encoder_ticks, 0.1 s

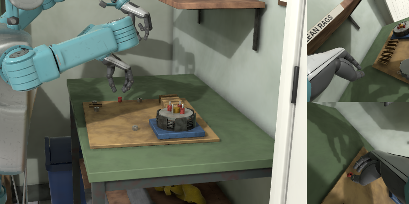R joints 123 1 -100 100 70 -91 112, 521 53 63, -1 0 -100, 98 -21 -1, 19, tips 15 30 124, 24 64 125, 7 64 125. L joints 143 37 -109 88 -68 48 -173, 641 114 235, 13 -12 -98, -73 66 -18, 1, tips 16 -35 124, 16 -59 125, 7 -43 74. Torso joints 137. Base. Camera -154 -1614 561, 42 86 -29, 90 -44 1
3450,2055,909,3180,2842,1014,3317,19,15,30,124,24,64,125,7,64,125,3670,2472,811,3049,1269,2594,85,1,16,-35,124,16,-59,125,7,-43,74,137,0,0,2048

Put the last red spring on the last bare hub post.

3428,2049,889,3185,2811,1025,3332,19,15,30,124,24,64,125,7,64,125,3670,2472,811,3049,1269,2594,85,1,16,-34,124,16,-59,125,7,-43,74,137,0,0,2048
